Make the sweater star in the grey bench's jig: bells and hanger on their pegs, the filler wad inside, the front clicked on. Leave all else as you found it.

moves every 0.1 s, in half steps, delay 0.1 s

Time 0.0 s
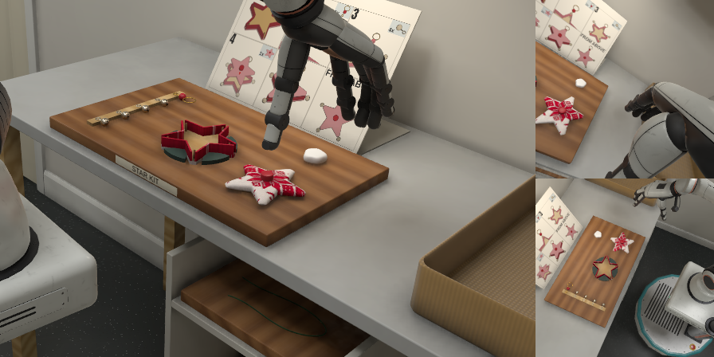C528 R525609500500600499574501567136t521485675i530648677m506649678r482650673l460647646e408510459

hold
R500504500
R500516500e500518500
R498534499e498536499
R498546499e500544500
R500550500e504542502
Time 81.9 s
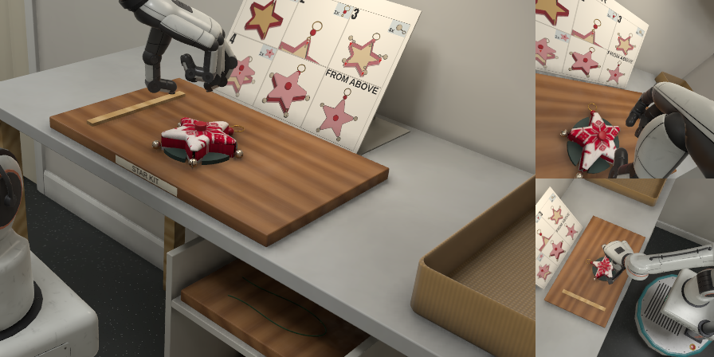C528 R476625563506600502597494522026t523533654i524600657m508561605r486557594l470555584e414532454

R480470476
R490486487
hold
hold
hold
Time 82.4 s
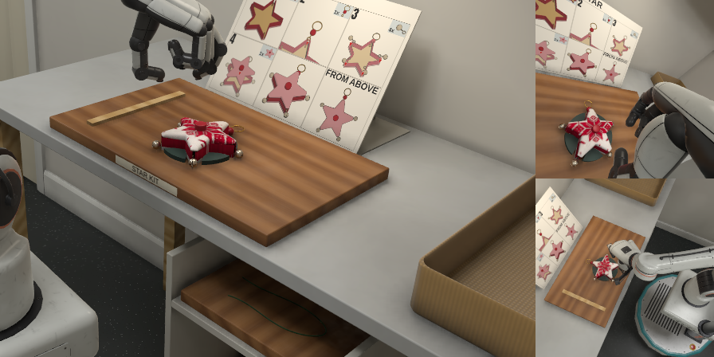C528 R474621560505600501597494522026t523533654i524600657m508561605r486557594l470555584e413532450

hold
hold
hold
hold
hold
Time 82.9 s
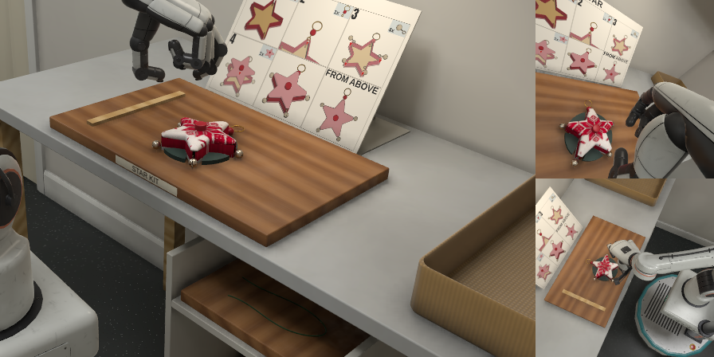C528 R474621560505600501597495522026t523533654i524600657m508561605r486557594l470555584e413532450

hold
hold
hold
hold
hold
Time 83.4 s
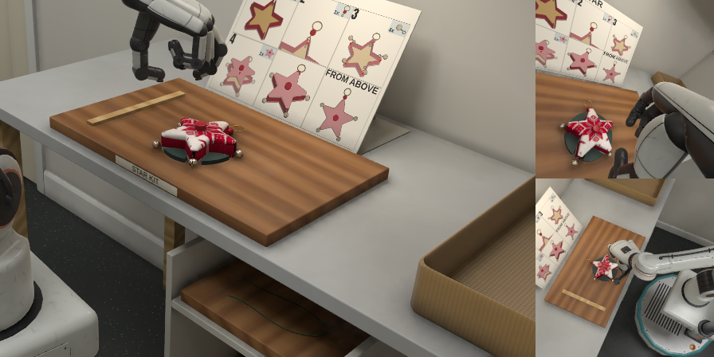C528 R474621560505600501597495522026t523533654i524600657m508561605r486557594l470555584e413532450

done
